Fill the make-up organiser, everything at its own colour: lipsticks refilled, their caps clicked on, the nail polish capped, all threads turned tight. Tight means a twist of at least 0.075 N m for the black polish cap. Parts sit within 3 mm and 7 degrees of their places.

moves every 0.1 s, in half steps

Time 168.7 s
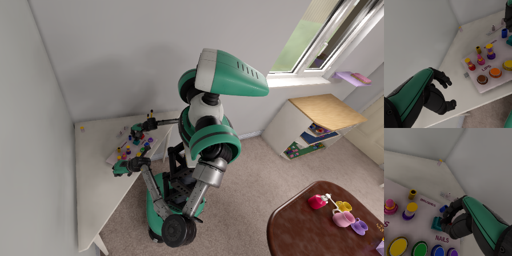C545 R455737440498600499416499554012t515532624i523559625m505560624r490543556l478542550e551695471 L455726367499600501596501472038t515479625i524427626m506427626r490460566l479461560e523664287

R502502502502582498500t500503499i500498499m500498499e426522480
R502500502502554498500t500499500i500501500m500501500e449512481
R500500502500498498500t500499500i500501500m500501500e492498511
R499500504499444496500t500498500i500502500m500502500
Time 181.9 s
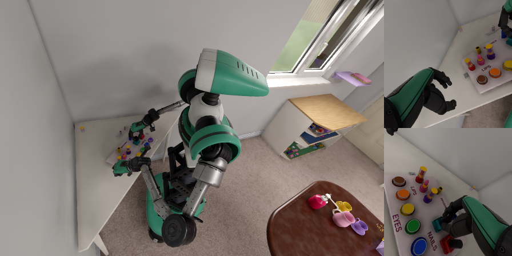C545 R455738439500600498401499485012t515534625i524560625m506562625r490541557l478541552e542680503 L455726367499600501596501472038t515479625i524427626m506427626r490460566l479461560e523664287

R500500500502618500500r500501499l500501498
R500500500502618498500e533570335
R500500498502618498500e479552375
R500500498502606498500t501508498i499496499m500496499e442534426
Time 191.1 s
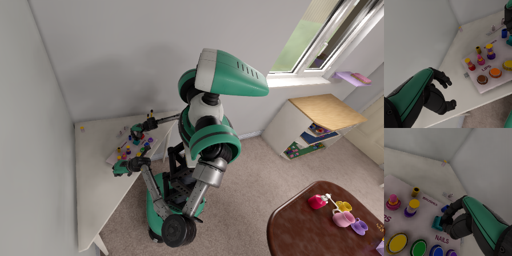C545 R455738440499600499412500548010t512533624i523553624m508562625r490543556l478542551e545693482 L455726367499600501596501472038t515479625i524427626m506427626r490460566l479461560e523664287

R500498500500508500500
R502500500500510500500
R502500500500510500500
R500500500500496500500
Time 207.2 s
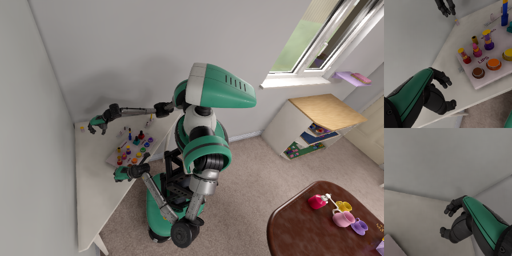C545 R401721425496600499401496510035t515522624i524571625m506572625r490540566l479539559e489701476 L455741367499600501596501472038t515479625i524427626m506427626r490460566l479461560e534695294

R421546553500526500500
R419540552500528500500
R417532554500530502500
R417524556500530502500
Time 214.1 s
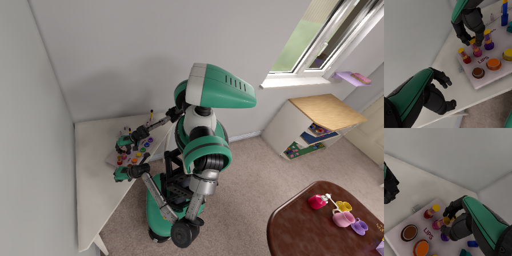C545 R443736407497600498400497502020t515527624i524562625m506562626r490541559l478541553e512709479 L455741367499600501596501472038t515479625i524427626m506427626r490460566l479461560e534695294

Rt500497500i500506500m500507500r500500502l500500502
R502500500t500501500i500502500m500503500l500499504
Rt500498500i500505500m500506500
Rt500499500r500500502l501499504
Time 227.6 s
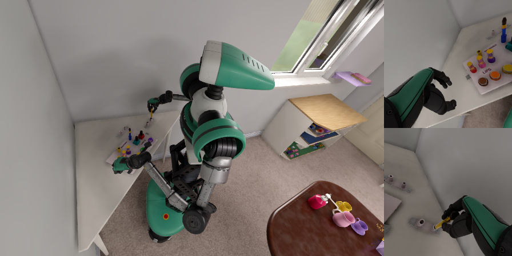C545 R470723498494600502413494548004t515535624i524553625m507554625r490540565l479539559e579666485 L455719367499600501596501472038t515479625i524427626m506427626r490460566l479461560e542679303

R483452417500472498500t501511496i499496498m499495497r500500497
R479466404500468498500t501512496i499494498m499493497r500500497l501501497
R476476401500466500500t501514495m499492496e472508527
R472486400498466500500t501515495i498492497r500500497e460516526
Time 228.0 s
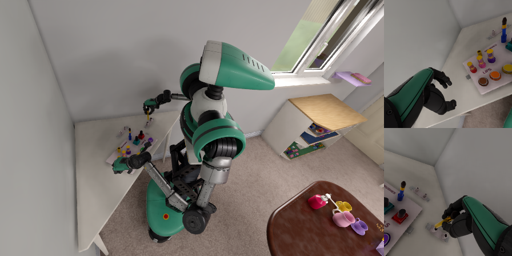C545 R466715479494600501404494528003t516536624i524554625m506554625r490540561l479540555e576666489 L455719367499600501596501472038t515479625i524427626m506427626r490460566l479461560e542679303

R468494399498466500500t501513496i498493497r500500497l500500498e448524524
R464498400498466500500t501515495l500500498
R461500402498466500500t502517494i498492497m500491496r500501497l500500498
R457500403498466500500t502518493i498491496l500501498
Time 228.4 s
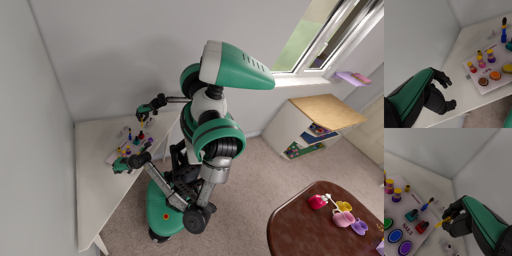C545 R458715458494600499400494504002t516536624i524554625m506554625r490540559l479540553e563672493 L455719367499600500596501472038t515479625i524427626m506427626r490460566l479461560e542679303

R450500406498466500500
R446500409500464502500m499491495r500501499
R443500410498464502500
R441504412498466502500t501517494m498490495r499501499l500501499
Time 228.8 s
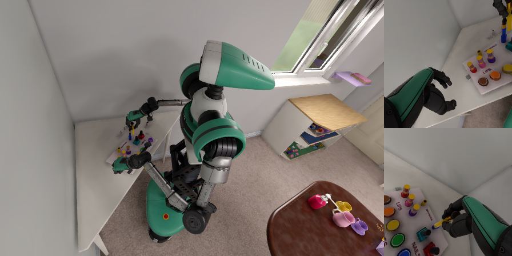C545 R447715438494600498403494478002t516537624i524554625m507554625r490541557l479541552e543680493 L455719367499600500596501472038t515479625i524427626m506427626r490460566l479461560e542679303

R439510413498468500500
R438518417498468500500
R442524426498470502500r500502499
R459530451498480502500t501518493i498492497m500492496
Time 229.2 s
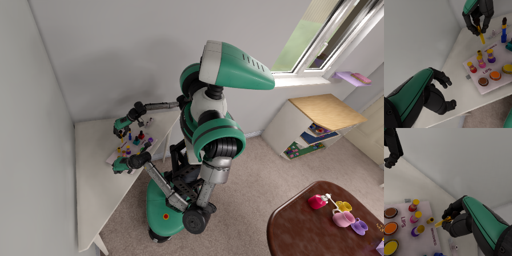C545 R435718421495600497410494456001t516537624i524553625m505553625r490542556l478542551e524684486 L455719367499600500596501472038t515479625i524427626m506427626r490460566l479461560e542679303

R477532473498490502500
R492522488498496502500
R498510498t501515495i498494498m500493497
Rt501512496i498495498m500495497
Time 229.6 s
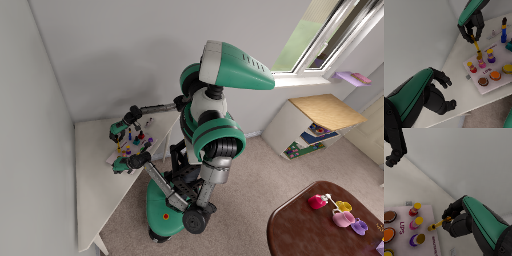C545 R432723417495600496413493452001t516537624i524554625m505553625r490543556l478542551e521685484 L455719367499600501596501472038t515479625i524427626m506427626r490460566l479461560e542679303

hold
hold
hold
hold
R500500500498500502500
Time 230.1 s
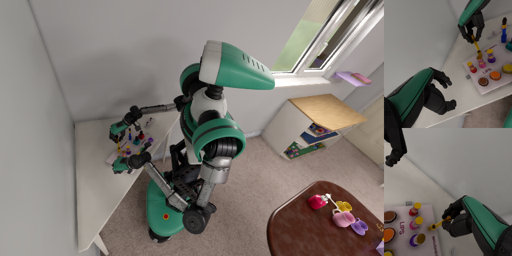C545 R432723417494600496413493452002t516537624i524554625m505554625r490543556l478542551e522685484 L455719367499600501596501472038t515479625i524427626m506427626r490460566l479461560e542679303

R502502502494500507500
R502506502494500509500
R502510502
R502510500
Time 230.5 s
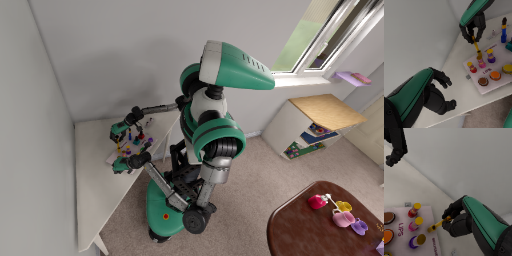C545 R432724418490599493413488452002t516537624i524554625m505554625r490543556l478542551e524685485 L455719367499600501596501472038t515479625i524427626m506427626r490460566l479461560e542679303

R502512500
R500512500
R500512500
R500512500
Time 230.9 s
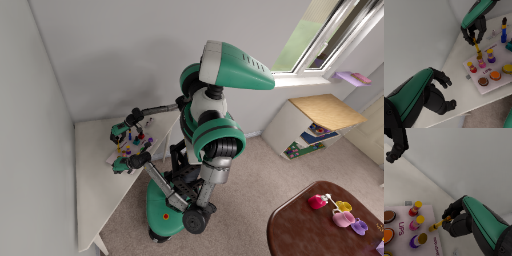C545 R432727418490599493413488452002t516537624i524554625m505554625r490543556l478542551e525685485 L455719367499600501596501472038t515479625i524427626m506427626r490460566l479461560e542679303

R500512500
R500508500
R500504500
hold
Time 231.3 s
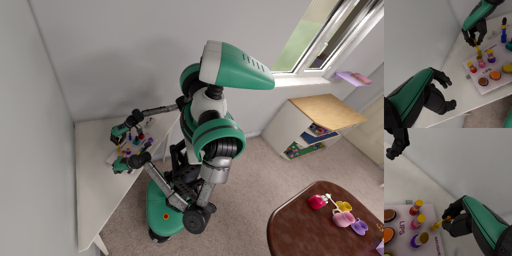C545 R432729418490599493413488452002t516537624i524554625m505554625r490543556l478542551e525685484 L455719367499600501596501472038t515479625i524427626m506427626r490460566l479461560e542679303

hold
R500512500
R500524500
R500530500
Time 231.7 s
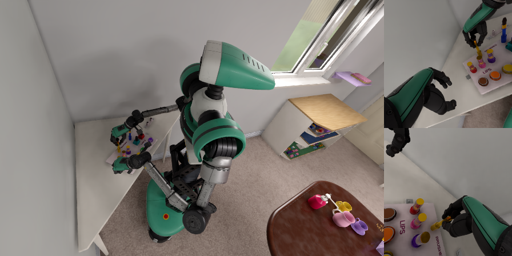C545 R432730418490599493413488452002t516537624i524554625m505554625r490543556l478542551e525686484 L455719367499600501596501472038t515479625i524427626m506427626r490460566l479461560e542679303

R500526500t500511496
R500520500t500506498i499499499m500499499r500499502l500499501
R500512500t499495500i500508500m501508500r500498506l501499503
Rt499488500i501513500m501514500r500499506l501498507
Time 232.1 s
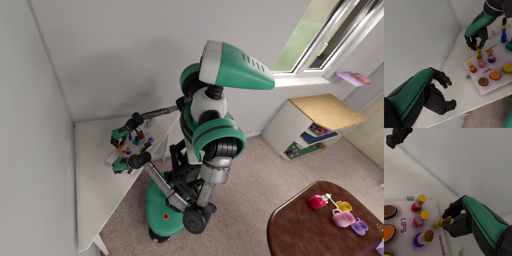C545 R432735418490599492413488452004t516537624i524556625m505556625r490542558l478541552e526686483 L455719367499600501596501472038t515479625i524427626m506427626r490460566l479461560e542679303

Rt499486501i500514501m501515501r500498508l500499505
Rl500499503
R500496500t500496500i499504500m500504500l500500502
R500484498
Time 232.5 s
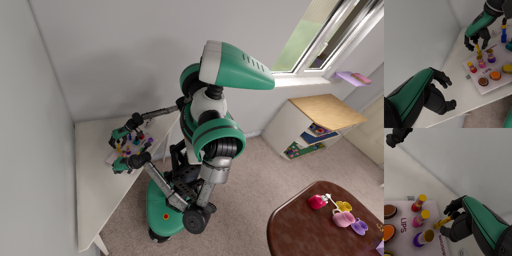C545 R432736418490599493413488452031t515524624i524570626m506570626r490540565l478539557e526686483 L455719367499600501596501472038t515479625i524427626m506427626r490460566l479461560e542679303

R500468500i500499500m500499500r500500501l500500502
R500452500
R500444500
R500440500l501500501
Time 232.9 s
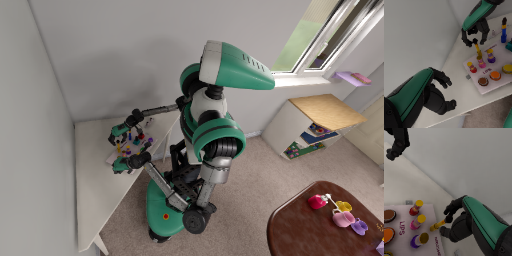C545 R432727417490599493413488452030t515524624i524569626m506569626r490540566l478539559e525685485 L455719367499600501596501472038t515479625i524427626m506427626r490460566l479461560e542679303

R503438505
R515436517503500496500
R530440533504500493500
R543460550506500489500
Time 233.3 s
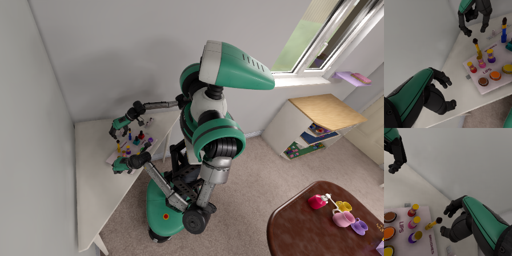C545 R435714421492600494413490452030t515524624i524569626m506569626r490540566l479539560e524683489 L455719367499600501596501472038t515479625i524427626m506427626r490460566l479461560e542679303

R549482557507500487500
R542496552506500489500
R531500537504500493500
R517502518
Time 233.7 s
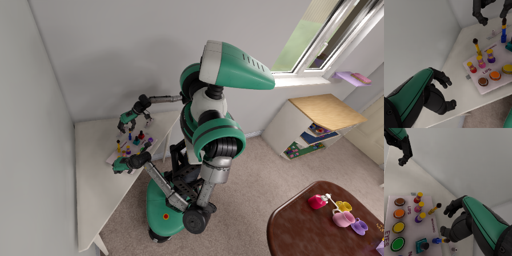C545 R444712432499600498412498452030t515524624i524569626m506569626r490540566l479539560e530678498 L455719367499600501596501472038t515479625i524427626m506427626r490460566l479461560e542679303

R505504505
hold
hold
hold
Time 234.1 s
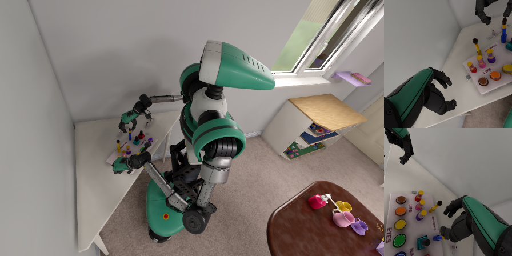C545 R445712432500600498412499452030t515524624i524569626m506569626r490540566l479539560e531677498 L455719367499600501596501472038t515479625i524427626m506427626r490460566l479461560e542679303

hold
hold
R500500500
hold
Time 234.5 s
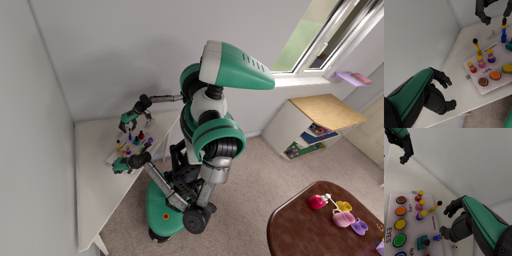C545 R445712432500600498412499452030t515524624i524569626m506569626r490540566l479539560e531677498 L455719367499600501596501472038t515479625i524427626m506427626r490460566l479461560e542679303

hold
hold
hold
hold
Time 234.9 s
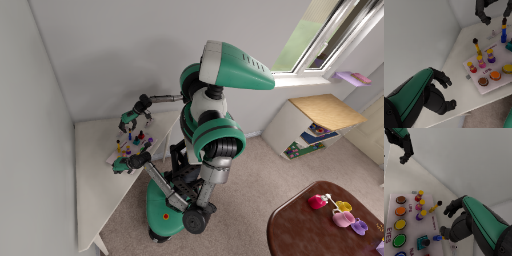C545 R445712432500600498412499452030t515524624i524569626m506569626r490540566l479539560e531677498 L455719367499600501596501472038t515479625i524427626m506427626r490460566l479461560e542679303

done
